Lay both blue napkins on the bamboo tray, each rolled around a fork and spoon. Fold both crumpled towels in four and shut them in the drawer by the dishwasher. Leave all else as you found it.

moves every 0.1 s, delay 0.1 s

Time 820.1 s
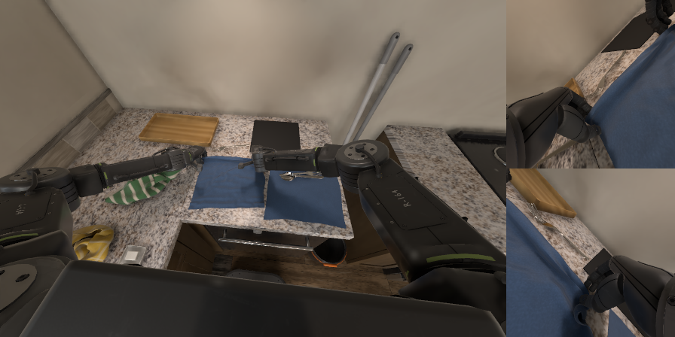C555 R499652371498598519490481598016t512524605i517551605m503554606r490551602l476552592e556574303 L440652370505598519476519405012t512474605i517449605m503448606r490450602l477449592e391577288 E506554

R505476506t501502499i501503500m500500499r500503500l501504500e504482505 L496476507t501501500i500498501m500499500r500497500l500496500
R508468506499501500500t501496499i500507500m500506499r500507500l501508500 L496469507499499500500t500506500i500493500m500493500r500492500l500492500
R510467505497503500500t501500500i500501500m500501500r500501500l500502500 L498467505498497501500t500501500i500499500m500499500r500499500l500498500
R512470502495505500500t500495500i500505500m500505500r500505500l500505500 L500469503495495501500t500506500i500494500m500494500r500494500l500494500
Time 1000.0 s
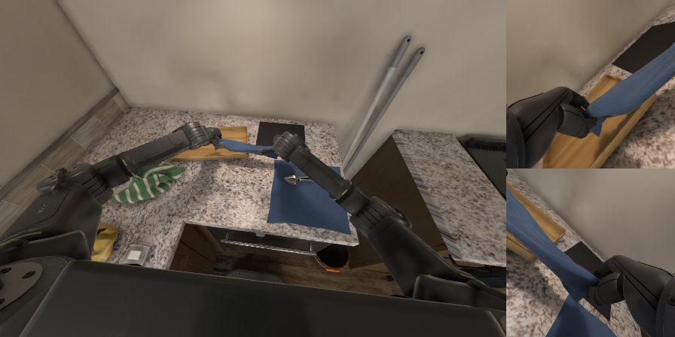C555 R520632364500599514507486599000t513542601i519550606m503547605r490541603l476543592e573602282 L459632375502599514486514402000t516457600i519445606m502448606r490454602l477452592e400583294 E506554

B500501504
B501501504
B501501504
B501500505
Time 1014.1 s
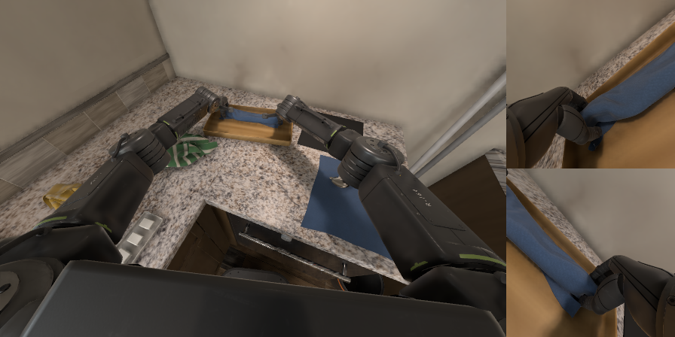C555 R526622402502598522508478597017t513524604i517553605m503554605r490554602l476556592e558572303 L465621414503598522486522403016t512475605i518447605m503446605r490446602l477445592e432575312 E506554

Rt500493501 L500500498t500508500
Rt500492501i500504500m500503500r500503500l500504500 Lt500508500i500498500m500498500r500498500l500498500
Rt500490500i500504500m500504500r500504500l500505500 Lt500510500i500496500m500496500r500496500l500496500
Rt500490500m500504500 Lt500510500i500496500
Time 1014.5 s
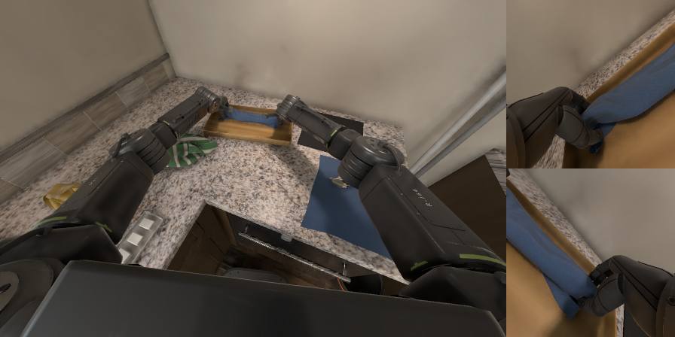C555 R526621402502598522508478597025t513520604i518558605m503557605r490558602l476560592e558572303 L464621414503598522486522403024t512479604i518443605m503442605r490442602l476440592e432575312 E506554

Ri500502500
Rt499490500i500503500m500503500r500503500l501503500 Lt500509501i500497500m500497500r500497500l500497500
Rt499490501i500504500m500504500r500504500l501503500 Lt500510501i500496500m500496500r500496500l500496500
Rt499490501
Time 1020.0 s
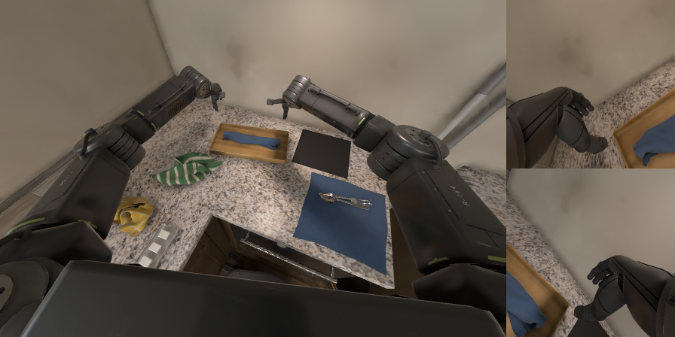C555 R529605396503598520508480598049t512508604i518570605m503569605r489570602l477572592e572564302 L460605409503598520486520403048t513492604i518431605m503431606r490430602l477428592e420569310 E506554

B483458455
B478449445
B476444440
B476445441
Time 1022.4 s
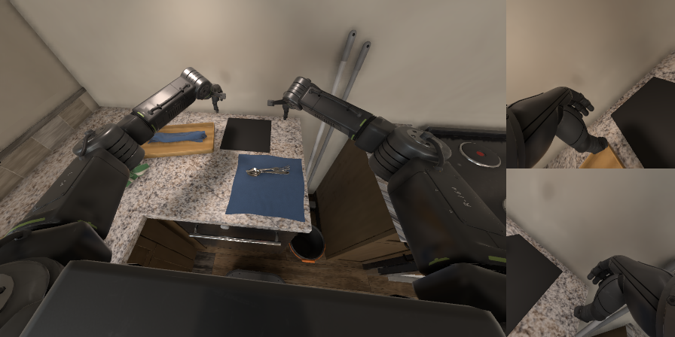C555 R529606395502598520508480598048t512509604i518569605m503569605r489570602l477572592e573565302 L461606407503598520486520403048t513491604i518431605m503431606r490430602l477428592e419570310 E506554

R517524473496499501500t500505500i500497500m500498500r500499500 L520524467496498501500t499499500i500501500r500501500
R517525473496499501500t500501500i500499500m501500500r500499500l500499500 L520526467496498501500r500501500l500501500
R516527474495499501500t500505500i500497500m500498500 L520527468495499500500t500494500i500503500m500502500
R516528475495500501500t500501500i500499500m500499500r500498500l500499500 L519529469495499500500t500498500i500502500m500501500r500501500
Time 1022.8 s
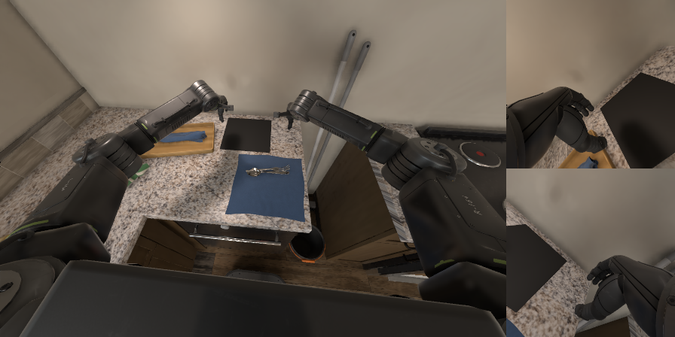C555 R534613387501599517507483598044t513511604i518567605m503569605r490569602l477571592e581569298 L466613398501599516488516402047t513491604i518431605m503431606r490431602l477430592e416575307 E506554

R515530476495500500500t500499500i500500501 L519529471495499500500t500494500i500503500m500502500r500501500
R515531477495500500500t500499500i500500501l500499500e514510488 L518530472496499501500t500499500i500501500r500502500l500501500
R515531479495499500500i500500499m500499500e513509488 L519531473496500501500t500501500
R516532479495499501500t500501500i500499499m500498500r500499500l500499500e512509489 L518532474496500501500t500501500m500501500r500502500l500502500
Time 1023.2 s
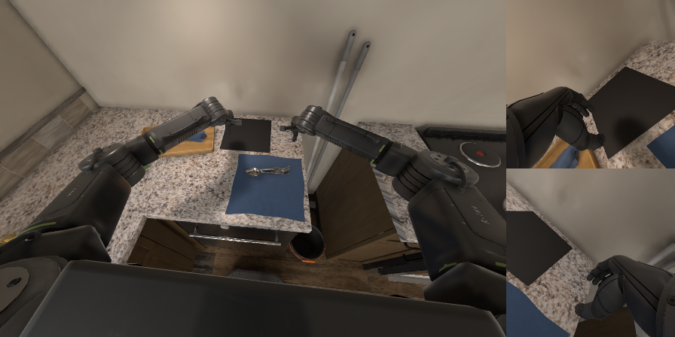C555 R539623379501599511507489599043t513512604i518567606m503568605r490568603l477569592e587573293 L473623388501599511490511401040t513486604i518434605m503433606r490432602l477431592e417580305 E506554

R516533480495499501500l500499500 L519533475495500500500
R516534480494499501500t500502500i500499500m500498500r500498500l500499500 L520534475494500500500i500501500
R515536482494499500500t500505500i500497500l500499500 L519535477495500500500m500501500r500501500e514513498
R513537484495499500500t500501500i500499500 L516537480495500500500
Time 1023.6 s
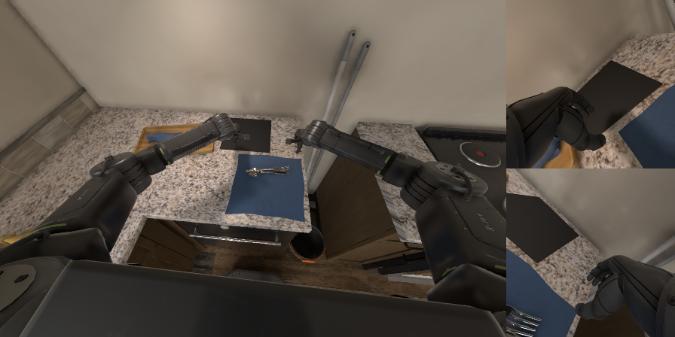C555 R544634373500600506506494600041t513513604i518566605m503566605r490567603l477568592e591576289 L479634380500600506490506401040t513487604i518434605m503434606r490434602l477432592e419586304 E506554

R510536488 L511536486
R505533492498500500500 L506533491
R502527495 L503527495
R500520497 L501521497
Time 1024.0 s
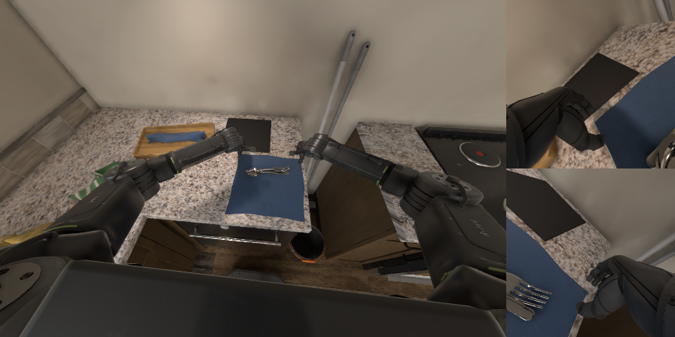C555 R548647368500600501505499600038t513514604i518565605m503565605r490565603l477568592e591581286 L483646375500600501490501401040t513487604i518435605m503435606r490434602l477432592e423590302 E506554

R500512498 L500512499
hold
hold
hold
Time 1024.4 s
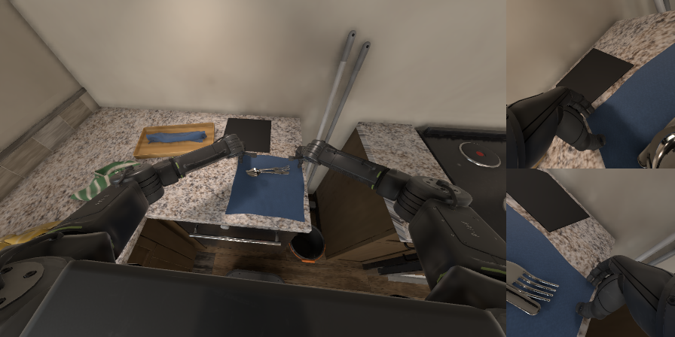C555 R548652368500600500505500600039t512514604i518565605m503565605r490565603l477568592e590584286 L484652374500600501490501401040t513487604i518435605m503435606r490434602l477432592e425592301 E506554

hold
hold
R499499499 L499499499
R498499500
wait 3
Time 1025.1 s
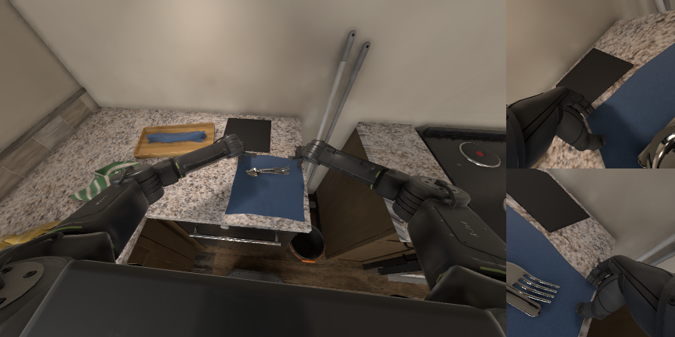C555 R548652368500600500505500600039t512514604i518565605m503565605r490565603l477568592e589584286 L484652375500600501490501401040t513487604i518435605m503435606r490434602l477432592e425592301 E506554

hold
R500501498501500500500 L500502500
R500502498 L500504501500500501500
R500503499 L500504501
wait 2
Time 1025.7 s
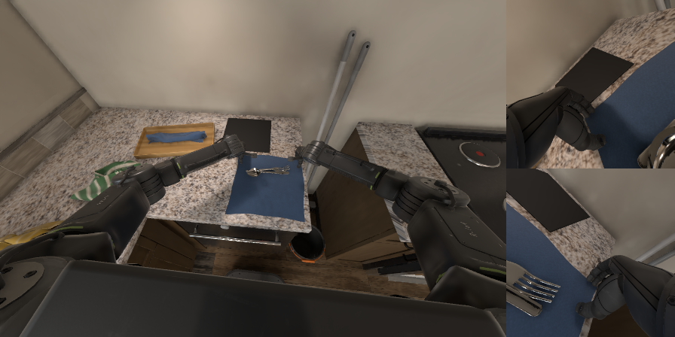C555 R548653368500600501505499600039t512514604i518565605m503565605r490565603l477568592e589584286 L484653375500600501490501401040t513487604i518435605m503435606r490434602l477432592e426593302 E506554

hold
hold
R500499498
hold
hold
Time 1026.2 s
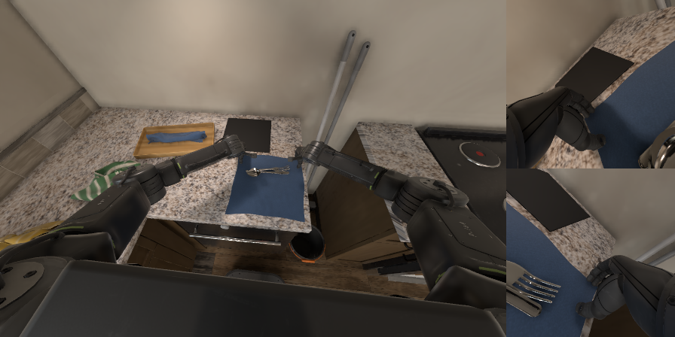C555 R548653368500600501505499600039t512514604i518565605m503565605r490565603l477568592e589584286 L484653375499600501490501401040t513487604i518435605m503435606r490434602l477432592e426593302 E506554

hold
R499500499 L499500499
R499501499 L499502499
R499502499 L500504499
R500503499 L500504499
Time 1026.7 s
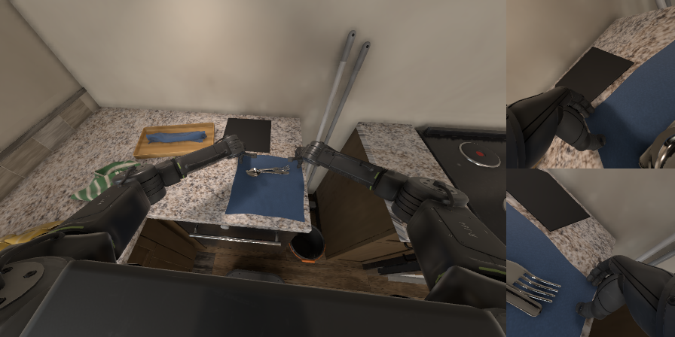C555 R548653368500600501505499600039t512514604i518565605m503565605r490565603l477568592e589585286 L483654375499600501490501401040t513487604i518435605m503435606r490434602l477432592e426593302 E506554

R500503499 L500505499t500499500
R500504499
hold
L500504500
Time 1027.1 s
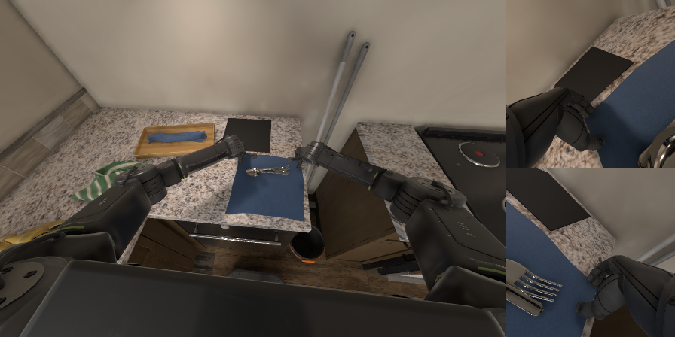C555 R548654369500600501505499600038t512514604i518565605m503565605r490565603l477568592e589585287 L484654376500600501490501401039t512487604i518435605m503435605r490434602l477432592e427593302 E506554

Lm501500500
Rt500498500
Lt501499501
R500503499
hold
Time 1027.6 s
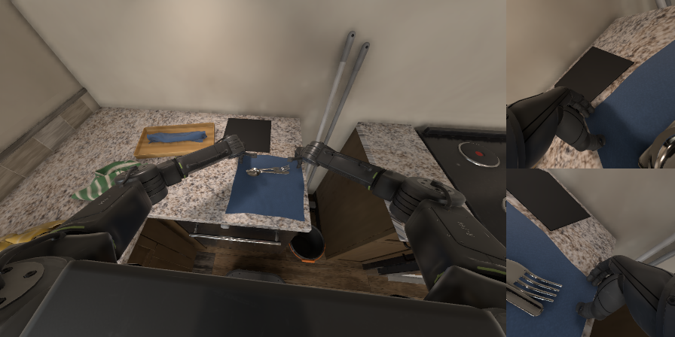C555 R548654369500600501505499600038t512514604i518565605m503565605r490565603l477568592e588585287 L484654376499600501490501401039t512487604i518435605m504435605r490434602l477432592e427593303 E506554

Rt501499501 L499504499
Lt502499500m499500500
Rt501498501
Rm500501500 Lt502499500
hold
hold
Lt502498500
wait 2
Rt501497500 Lm501500500
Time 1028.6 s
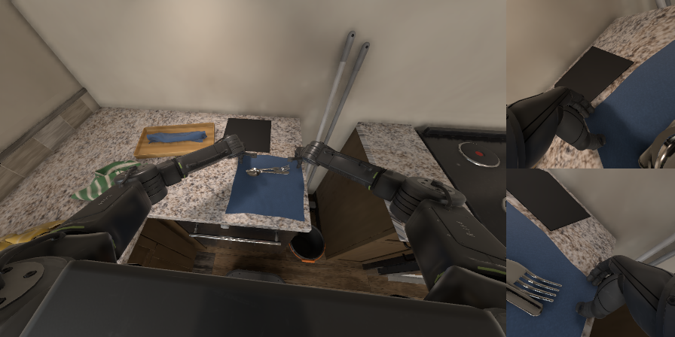C555 R548654369500600501505499600038t513514605i518565605m503566605r490565603l477568592e589585287 L484654376499600501490501401039t513487605i518435605m503435605r490434602l477432592e427593303 E506554

Rt500499500m500499500r500498500 Li500501500m501501500r500501500
Rt500505499i500498500r500495500l500495500 Lt501494500i500503500r500506500l500505500
Rt501514498i500494500m500497500l500494500 L500503499t501487498i500506499m500503499l500507500
Rt502522495i500490499m500495499 L500504498t501480496i500509499m500505499r500505500
Rt502521495i500489498m500494499r500497500l500497500 Lt501483496i500508498m500505499r500504500l500504500
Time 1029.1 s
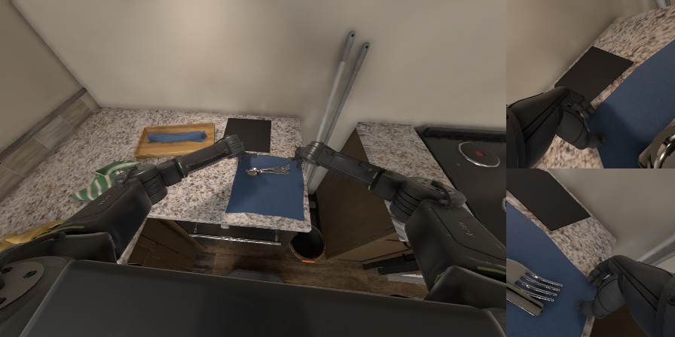C555 R548654369500600501505499600029t513521604i518562605m503564605r490561603l477563592e589585287 L484654376499600501490501401030t513481604i518439605m504437605r490440602l477438592e427593303 E506554

R500503498t501512496m500494499r500495500l500496500 Lt501492498i500505499m500504500r500504500l500504500
Rt499484503i500506501m500502501r500502500l500502500 Lt500501501i500502500m500503500r500505500l500505500
R500502497t498480505i500510502m500504502 Lt499505502i500500501
R500499499500500500500i500512502m500506502l500504500 L500499499r500503500
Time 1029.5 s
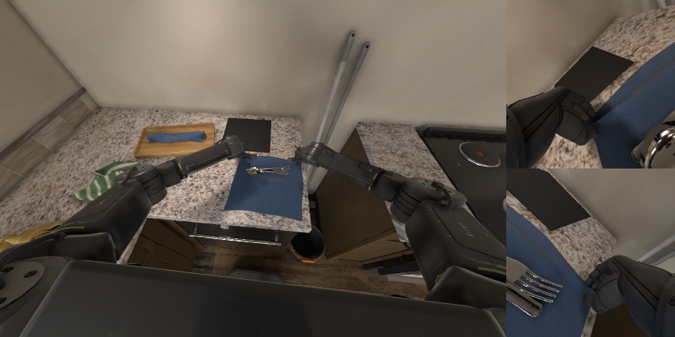C555 R547654368500600502505498600016t514529602i517555604m503559604r490559603l477561592e589585286 L484654375500600502490502401014t514470602i518445604m504442604r490445602l477443592e426593302 E506554

Ri500510502m500505502 Lt500502501i500501501m500501501r500502500l500502500
Rt500493501
Rt500494501i500501500 Lt500499500i500502500m500502500r500502500l500502500
Rt500494501i500496500 Lt500498500m500502500r500502500l500502500
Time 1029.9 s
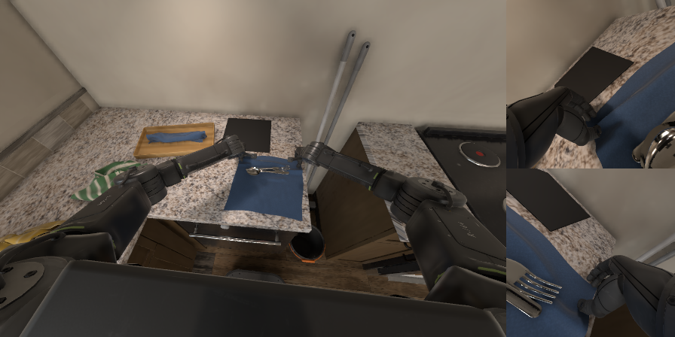C555 R547654369500600502505499600034t513519604i518567606m503562605r490562603l477564592e589585286 L484654376500600501490501401015t513473603i517446605m504444605r490447602l477445592e426593302 E506554

Ri500495499 Lt500499500
Lt500501500l500502500
Lt500502501i500500501r500501500
Rt500496500 Lt500503501i500499501
Rm500501500
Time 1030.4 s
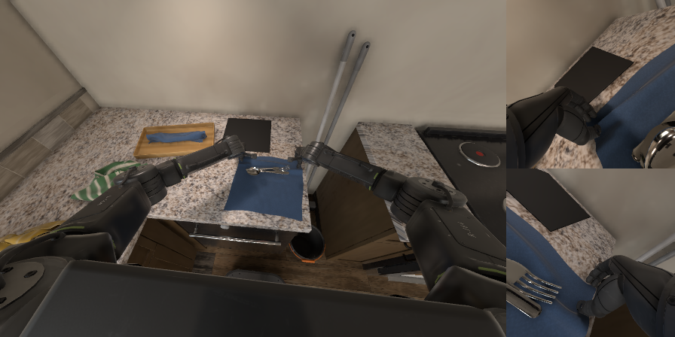C555 R547654369500600501505499600033t513517605i517562605m503563606r490562603l477564592e589585286 L484654375499600501490501401014t513473603i518447605m504445605r490449602l477448592e426593302 E506554

Lr500502500l500501500
hold
Rm500499500
hold
Rt500499500 L499502499501500500500r500499500l500499500
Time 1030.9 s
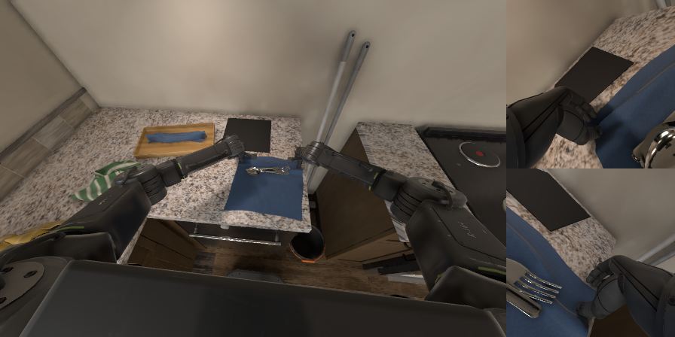C555 R547654369500600501505499600035t512515604i517562605m503563606r490562603l477564592e589585286 L484654375500600501490501401015t513474604i517447605m504445605r490451602l477449592e426593302 E506554

Lt500502500r500496500l500497500
L499503498502500500500r500494500l500495500
Lt499501501i500500501r500496500
Rt500499500 L500504498t500498500i500501500r500502500l500502500
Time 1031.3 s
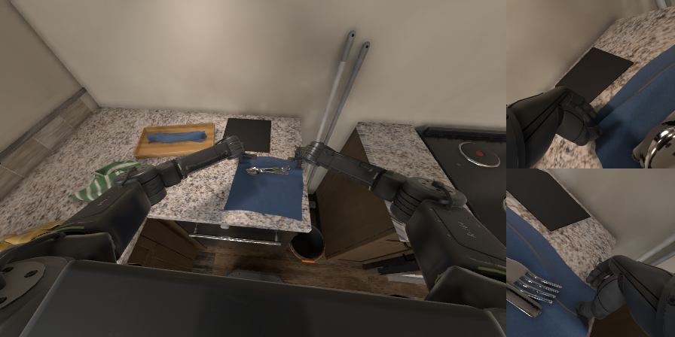C555 R547654369500600501505499600034t513515604i517562605m503563606r490562603l477564592e589585287 L484654376500600503490503401015t513474603i518447605m504445605r490447602l477445592e426593302 E506554

Rt500500501 Lt500491498i500505499m500502500r500504500
L499504498501500500500t502481493i500511496m500505498r500505500l500505500
L499503498t503478491i499513495m500507498
L499503498501500500500t503478489i499513495m500507498
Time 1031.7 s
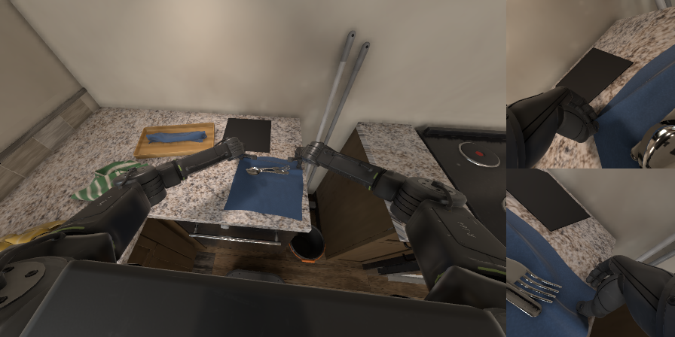C555 R547654369500600501505499600034t513516605i517562605m503563606r490562603l477564592e589585287 L484654376500600504490504401001t514464601i518452604m504449604r490451602l476449592e426594301 E506554

L499503498501500500500r500502500l500502500
Rt500501499 L499503498501500500500t503478487i500515494m500506498
L499503498502500500500t504477487i500516494m500506498r500503500l500503500
L499504498
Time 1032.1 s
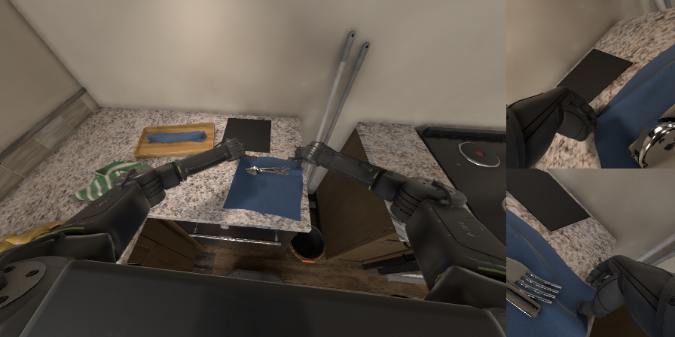C555 R547654369500600501505499600034t513516605i517562605m503563606r490562603l477564592e589585287 L484654375500600506490506401000t514463601i518451604m504452603r490453602l476451592e425594301 E506554

L499504498501500500500i498517493m500506498
L499504497501500500500t503476486i499518493m500506498r500502500l501502500
Lt504475485i500519492
Lm500506497
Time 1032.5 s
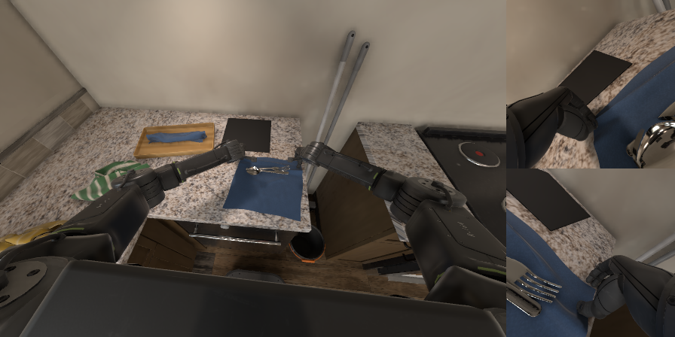C555 R547654369500600501505499600034t513516604i517562605m503563606r490562603l477564592e588585287 L484654375500600508489508401000t513462601i513451605m503454603r490455602l477454592e425595301 E506554

Rt500501500 L498504498i503520491
Lt501475485i499521491r500501500l500501500
R500501500
hold
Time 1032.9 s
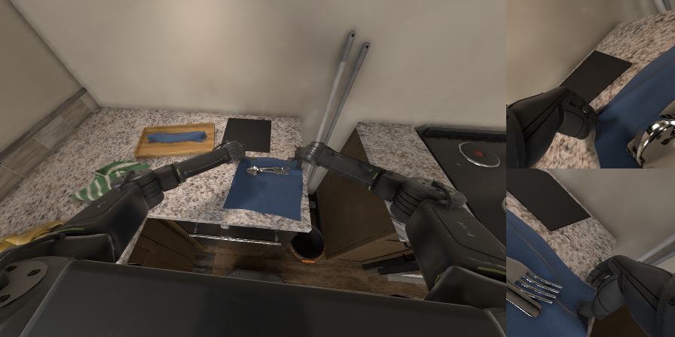C555 R548654369500600501505499600033t513516604i517562605m503563606r490562603l477564592e589585287 L484654375501600508489508401000t517461601i517450605m503458601r490456602l477455592e424595300 E506554

Rm500499499 Lt501475484i499522490m501503499r500501500
Rt500501501 L499504499l500501500
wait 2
Rt500502500
Rm500501501
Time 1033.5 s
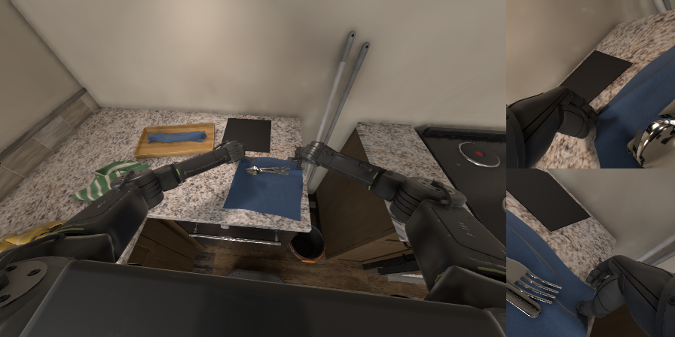C555 R547654369500600501505499600033t512517605i517562605m503562605r490562603l477564592e589585287 L484654375501600508490508401000t517460602i518450606m504458602r490457602l477456592e424595300 E506554

hold
R500500499t500498500i500503500m500504500r500503500l500504500
R500494498t500497500m500503500
R500489496500500499500i500503500
R500488493t500494500i500505500m500504500r500505500l500504500
R499491491i500504500
hold
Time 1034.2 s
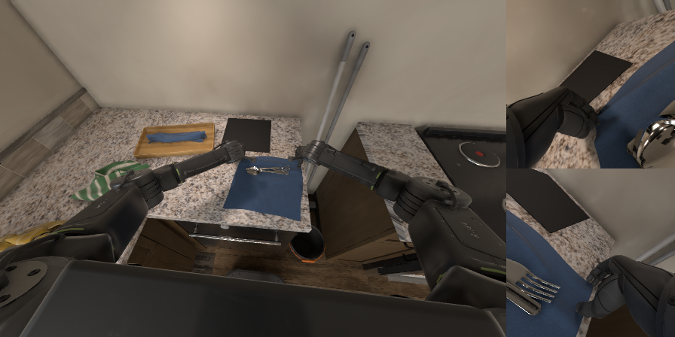C555 R548651368500600501505499600040t512514605i518566605m503566605r490566603l477568592e590584286 L484654375501600508490508401000t517461602i518450605m504458602r490457602l477456592e424595300 E506554

R499498496
hold
hold
hold
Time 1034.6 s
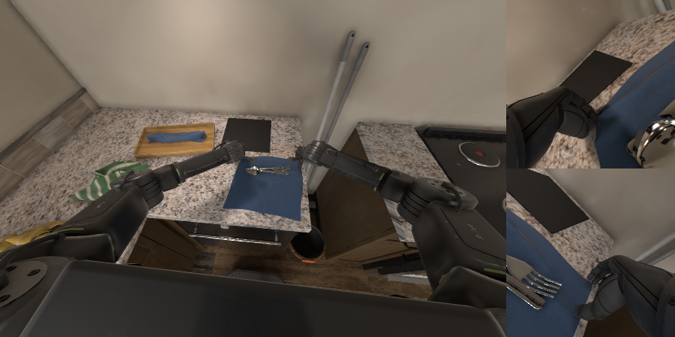C555 R547650366500600501505499600046t512510605i518568605m503568605r490569603l477571592e591584286 L484654375501600508490508401000t517461602i518450605m504458602r490457602l477456592e424595300 E506554

hold
hold
R500501500
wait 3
R498506501499500501500
R497510503
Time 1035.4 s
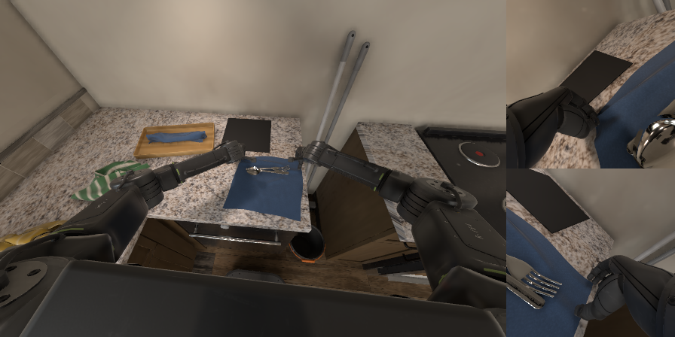C555 R547650366500600501505499600046t512510605i518568605m503568605r490569603l477571592e591584286 L484654375501600508490508401000t517461602i518450605m504458602r490457602l477456592e424595300 E506554

R497510503
hold
hold
R500500500
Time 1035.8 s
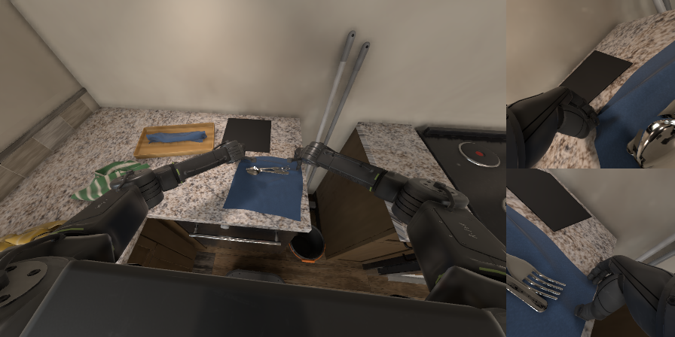C555 R547653367500600500505500600046t512510605i518568605m503568605r490569603l477571592e589585286 L484654375501600508490508401000t517461602i518450605m504458602r490457602l477456592e424595300 E506554

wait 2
R500501500
hold
R500503499
R500503499
R500503499
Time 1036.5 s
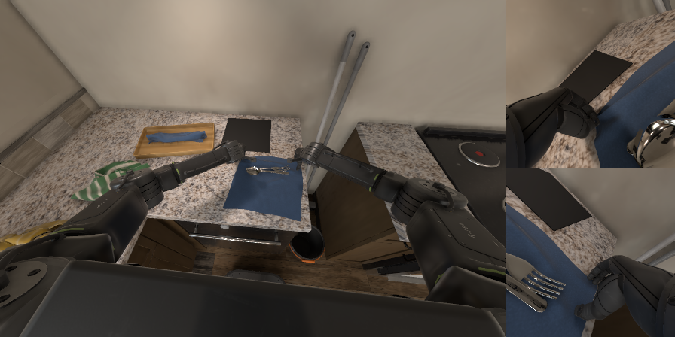C555 R547654367500600500505500600046t512510605i518568605m503569605r490569603l477571592e589585286 L484654375501600508490508401000t517461602i518450605m504458602r490457602l477456592e424595300 E506554

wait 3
Rt501500499
hold
R500502499
Rm500500501
hold
Rt500500501
hold
hold
R500503499499501500500
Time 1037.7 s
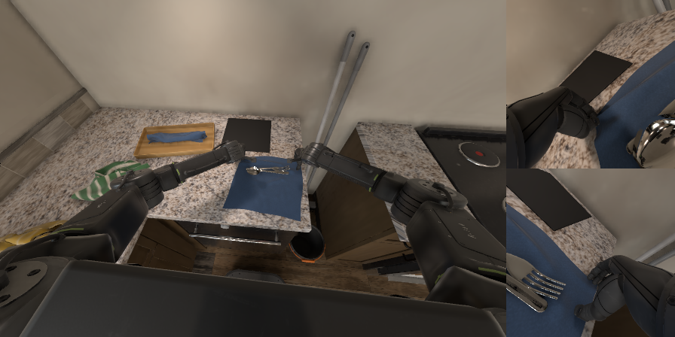C555 R547654367500600501505499600046t513510605i518568605m503569605r490569603l477571592e589586286 L484654375501600508490508401000t517461602i518450605m504458602r490457602l477456592e424595300 E506554

hold
Rt500504500i500498500m500499500r500495500l500496500
R500503499499500500500t500511499i500494500m500497500r500494500l500494500
Rt501518497i500491499m500495499
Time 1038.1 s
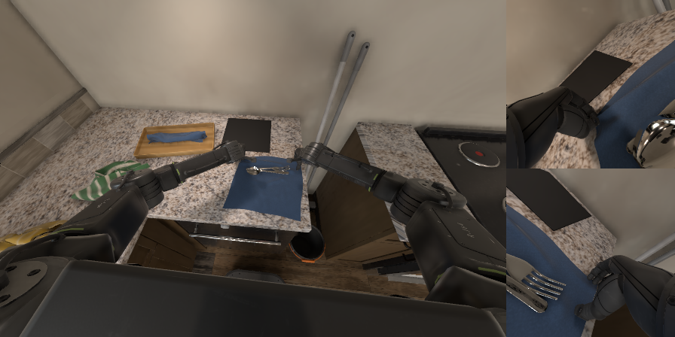C555 R547654367500600500506500600045t513511605i518568605m504568605r490567603l477569592e589586287 L484654375501600508490508401000t517461602i518450605m504458602r490457602l477456592e424595300 E506554

R500503499t501518497i500491499m500494499r500496500l500496500
Rt501510498i500493499m500494500r500495500l500495500
R500502498t500502500i500496500r500494500l500494500
Rt500497501i500499501r500496500l500496500
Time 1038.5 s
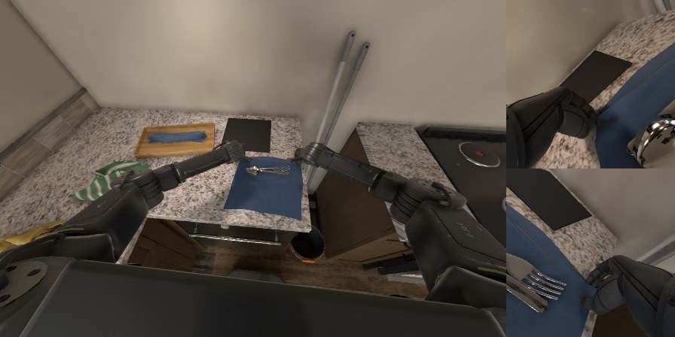C555 R547654367500600500506500600019t514528602i518558604m504561604r490561603l477562592e589586286 L484654375501600508490508401000t517461602i518450605m504458602r490457602l477456592e424595300 E506554

R500503498t499493502i500503501m500501501r500501500l500501500
R500503498t499489502i500506501m500503501r500506500l500506500
Rt499489502i500506501m500504501r500506500l500507500
Rt500491501i500507501m500504501
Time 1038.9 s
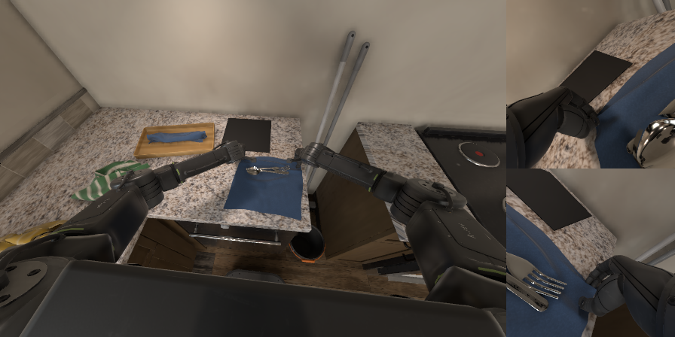C555 R547654367500600500506500600027t513521604i517560605m504561605r490562603l476563592e589586286 L484654375501600508490508401000t517461602i518450605m504458602r490457602l477456592e424595300 E506554

Rt500492501i500506501m500504501
Rt500493500i500505500
R500503499
Rt500498500i500502500m500501501r500499499l500498500
